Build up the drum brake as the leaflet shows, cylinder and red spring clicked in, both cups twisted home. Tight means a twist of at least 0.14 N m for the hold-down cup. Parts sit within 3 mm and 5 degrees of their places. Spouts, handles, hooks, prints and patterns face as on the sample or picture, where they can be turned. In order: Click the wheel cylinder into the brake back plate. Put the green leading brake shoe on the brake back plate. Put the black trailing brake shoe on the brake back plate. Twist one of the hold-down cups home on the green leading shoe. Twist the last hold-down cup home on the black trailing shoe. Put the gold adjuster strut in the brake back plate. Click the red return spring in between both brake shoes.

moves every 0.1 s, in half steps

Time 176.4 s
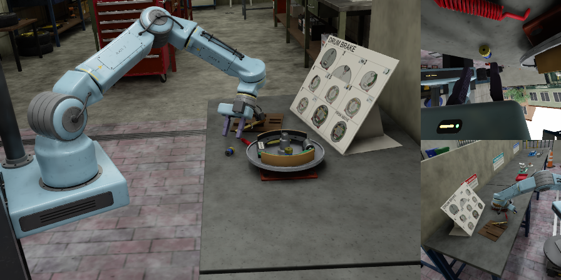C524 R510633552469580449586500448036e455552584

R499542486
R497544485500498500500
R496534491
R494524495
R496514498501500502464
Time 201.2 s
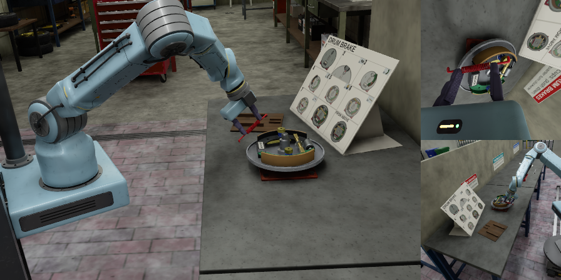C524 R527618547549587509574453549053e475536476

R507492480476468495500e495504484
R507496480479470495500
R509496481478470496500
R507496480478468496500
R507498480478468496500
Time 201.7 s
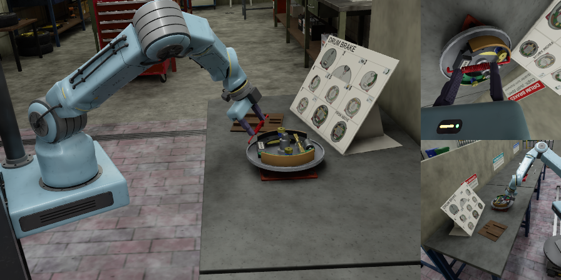C524 R529617542550586507555462574053e474536472

R507502480478470496500e499508486
R507504480476470498500
R509504479476470498500
R507506480479470498500
R506510481479470498500e501512487
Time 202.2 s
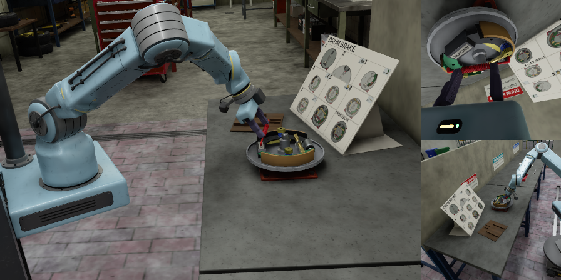C524 R532618536551586503526481594053e473538469

R505512484477470499500e503514488
R505514486476470498500
R505518489479472498500
R502522496484478499500
R500524500490488500500
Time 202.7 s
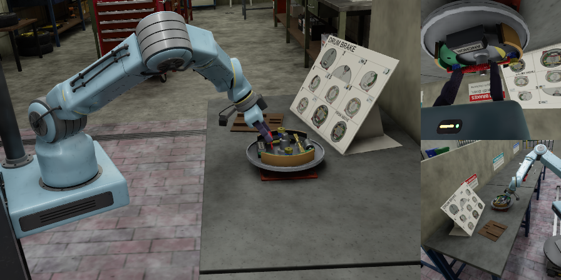C524 R533623534552585500502498600053e475541468

R500516500
R500508500
hold
hold
R500500500500498500500
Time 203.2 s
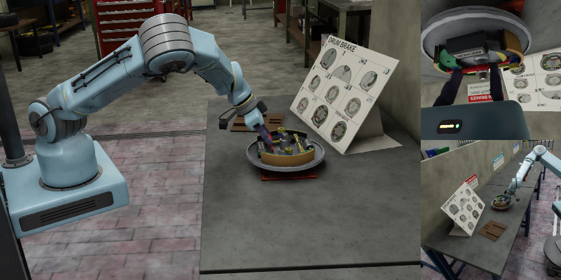C524 R533625534552585500501499600053e476542468

hold
hold
R500506500502500499500e504512495
R500514500502498499500e506520488
R500516500502498499500
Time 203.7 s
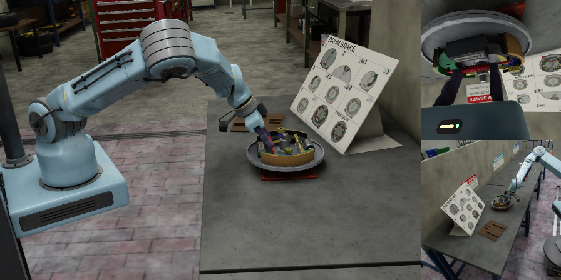C524 R533627534553585501500499600053e476545467

R500514500
R500514500
R500514500
R500510500
hold
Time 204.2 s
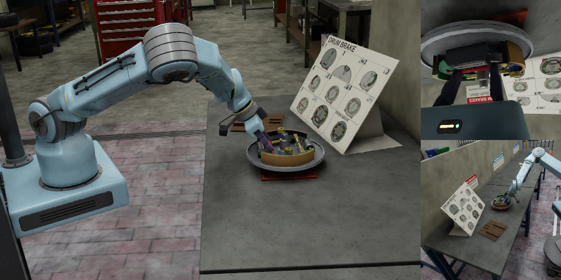C524 R533629534553585501500499600053e478547467

hold
R502516499
R502526499
R502538499
R500548500e516540491
R502550499
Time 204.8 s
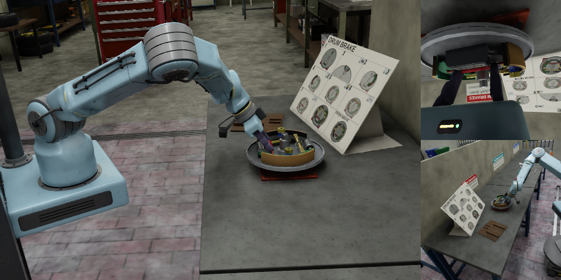C524 R533630534556583500499501600053e478547467

R502550499
R502538499
R502524499
R502512499
R502504499
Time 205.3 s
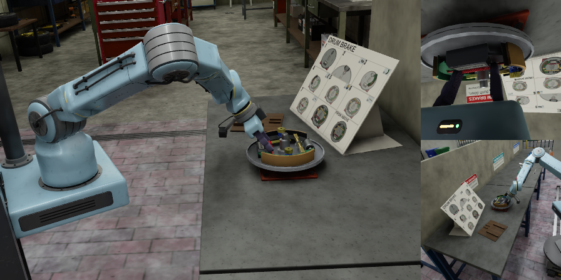C524 R532630534555583500499500600053e478547467

R503502500
hold
hold
R503500500
R503496500e499506491
hold
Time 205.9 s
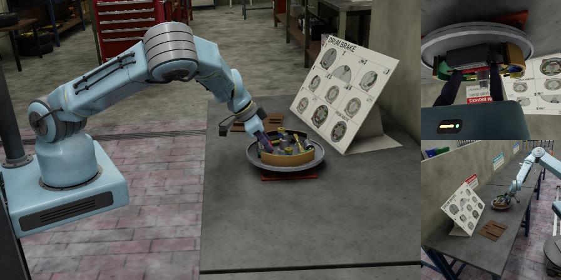C524 R532629534553585501499499600053e478547467

R503496500502500499500
hold
hold
R503496500502500499510
R503496500502500499509
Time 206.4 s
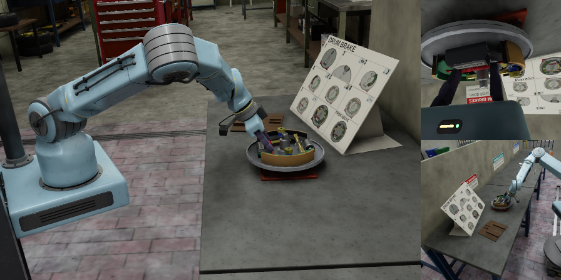C524 R533629534553585501499499600061e478547467

hold
hold
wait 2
R500494503
R499486506
R499472506
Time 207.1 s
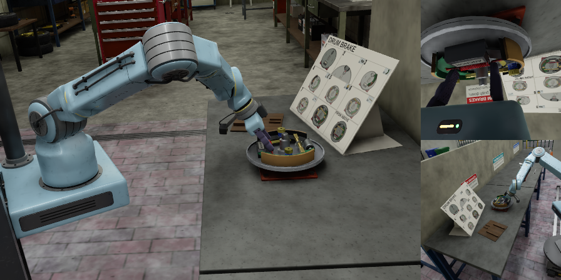C524 R533628534553585502499498600062e477546467

R498460501500500500510
R490450497501500504500e475464496
R481446494504498509500e468464486
R475444493507498512500e464462484
R474444494505498514500e463464487
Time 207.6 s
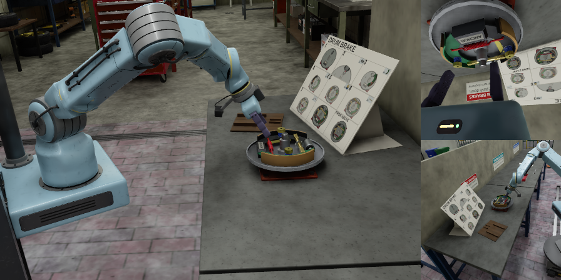C524 R529614533548587504499496600072e470536465

R475444496504498512500e465466489
R476448495505498511500e467472489
R486464495503500508500e478482494
R496480498
hold
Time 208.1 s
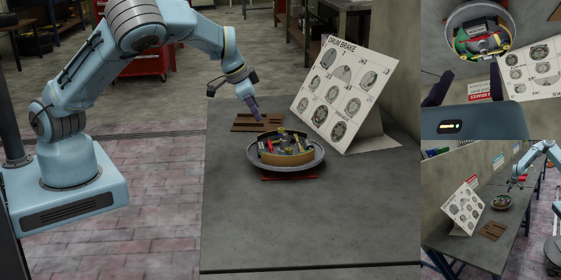C524 R525603532541591507498493600072e463529463

hold
hold
hold
R500500500
hold
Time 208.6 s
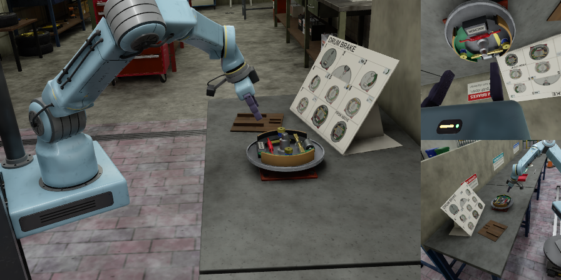C524 R525602532541591507499493600072e462529463

hold
hold
hold
hold
hold
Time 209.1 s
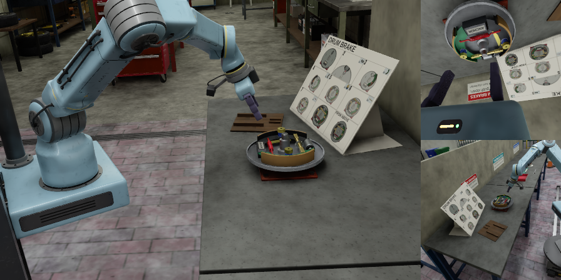C524 R525602532541591507499493600072e462529463

done
